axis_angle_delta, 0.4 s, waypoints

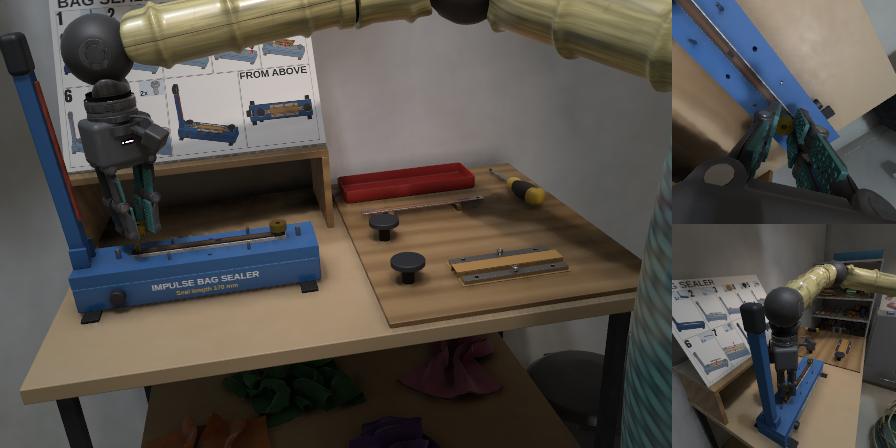R 854 52 114, 0 -1 -100, 6 100 -1, 20. Base. Camera 80 422 435, 66 -64 -40, -72 -69 -7

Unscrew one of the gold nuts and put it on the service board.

position: -4.5 -6.2 3.4; rotation: 0.00 -0.02 -1.00 23.9; gripper: 0.0
base: 0.0 0.0 0.0
